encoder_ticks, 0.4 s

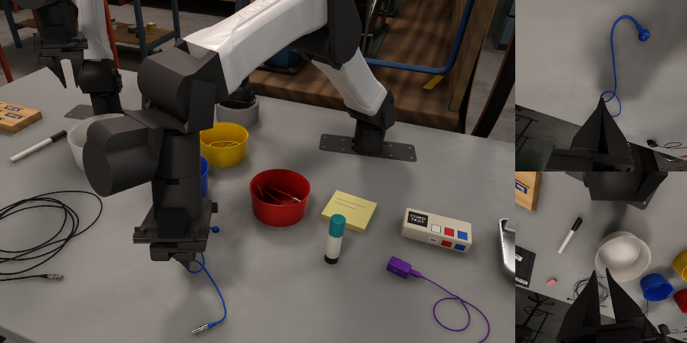R joints 18 -24 117 81 91 -14, 204 -268 148, 12 2 -99, -54 84 -5, 17. L joints 31 47 57 65 101 42, 475 54 35, 26 6 -96, -22 98 0, 0. Camera 828 221 456, -80 -16 -58, -21 98 2
2258,1774,3374,2965,3087,1884,17,2402,2584,2697,2783,3196,2531,0

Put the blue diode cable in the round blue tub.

2258,1774,3374,2965,3087,1884,17,2401,2473,2678,2846,3145,2570,0
